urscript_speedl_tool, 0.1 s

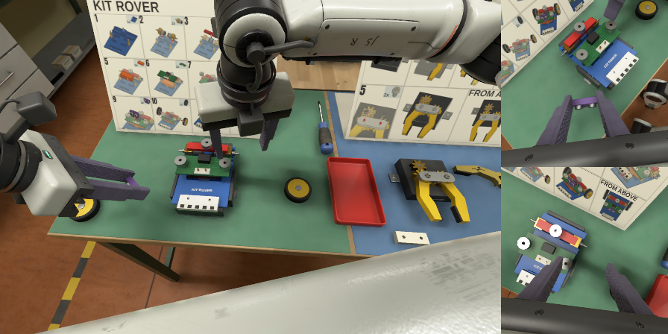R -17 355 287, -6 98 21, 97 1 24, 78. L -220 378 216, 34 87 36, 72 1 -70, 43. Base. Head -11 56. Camera 472, 0 83 56, 100 0 0

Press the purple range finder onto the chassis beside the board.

speedl(in_tool([0.081, 0.215, 0.051, 0.24, 0.82, -0.64]), a=5) # right
rq_move(99) # right
speedl(in_tool([0.203, 0.110, 0.024, 0.59, -0.03, -0.98]), a=5) # left
rq_move(189) # left
set_base([0.000, 0.000, 0.00])
set_head([0.00, 0.00])
